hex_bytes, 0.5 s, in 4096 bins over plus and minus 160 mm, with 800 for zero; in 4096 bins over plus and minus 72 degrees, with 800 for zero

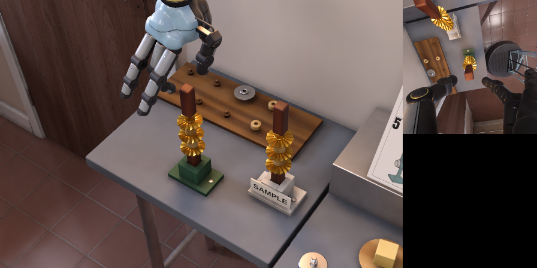R -77 779 894, 0 100 0, -78 0 -62, 54, tips 0 -40 175, 30 118 162, 0 37 178, -30 116 164. Camera 1952, -4 73 69, 100 6 0

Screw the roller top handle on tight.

7FB8026EC8008008009B68008008008008217E78008008008008367CF
